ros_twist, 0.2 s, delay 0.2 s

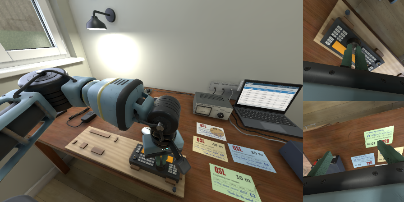R 412 -317 194, 0 0 -100, 0 100 0, 110. L 428 56 76, 1 0 -100, -48 88 0, 9. Base. Camera 240 28 437, 80 26 -53, 31 -95 0

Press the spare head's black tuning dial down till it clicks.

right_twist: {linear: {x: 0.000, y: 0.000, z: 0.000}, angular: {x: 0.00, y: 0.00, z: 0.00}}
right_gripper: {position: 0.110}
left_twist: {linear: {x: 0.000, y: -0.001, z: -0.028}, angular: {x: 0.00, y: 0.00, z: 0.00}}
left_gripper: {position: 0.010}
cmd_vel: {linear: {x: 0.000, y: 0.000}, angular: {z: 0.00}}
